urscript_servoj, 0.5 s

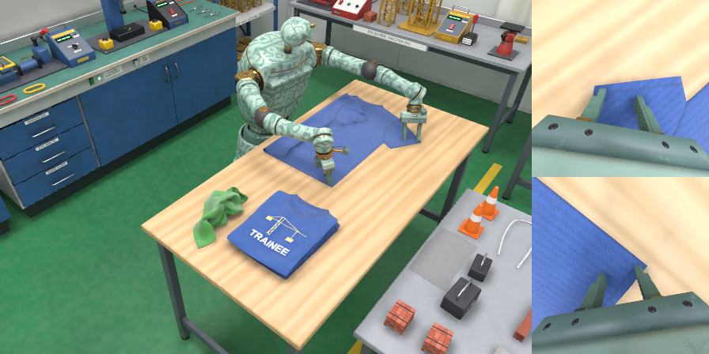R joints 111 30 -83 46 125 -105 -9, 737 -292 816, 10 15 -98, 85 -53 1, 50. L joints 109 17 -78 32 117 -87 -6, 801 202 817, 30 -29 -91, -69 -72 0, 50. Torso joints 121. Base. Camera 1647 -1420 2033, -58 50 -65, 66 75 -1
servoj([1.9299, 0.5238, -1.4436, 0.7994, 2.1782, -1.8376, -0.1582]) # right
rq_move(140) # right
servoj([1.8967, 0.2957, -1.3590, 0.5564, 2.0403, -1.5152, -0.0979]) # left
rq_move(138) # left
set_torso([0.121])
set_base([0.000, 0.000, 0.0000])

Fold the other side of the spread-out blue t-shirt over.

servoj([1.9251, 0.5336, -1.4457, 0.8229, 2.1777, -1.8349, -0.1457]) # right
rq_move(169) # right
servoj([1.8938, 0.2969, -1.3637, 0.5707, 2.0390, -1.5209, -0.0805]) # left
rq_move(166) # left
set_base([0.000, 0.000, -0.0002])
